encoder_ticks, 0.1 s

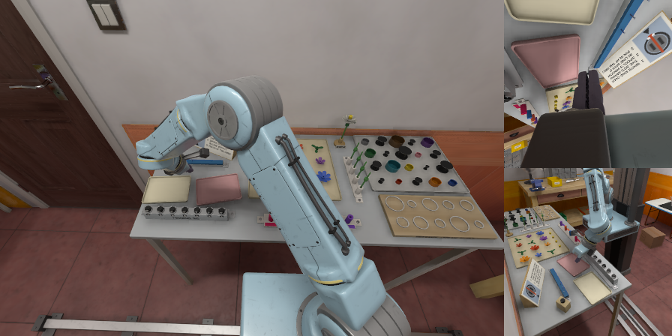R joints -37 47 23 93 -78 61 -39, 490 410 108, 46 -16 -87, 80 51 32, 2. Torso joints 496. Base. Camera 16 186 698, 63 1 -77, 2 -100 0
1622,2579,2308,3109,1161,2737,1608,2,496,0,0,2048

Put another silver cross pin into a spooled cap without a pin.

1468,2558,2215,3230,958,2802,1686,0,496,0,0,2048
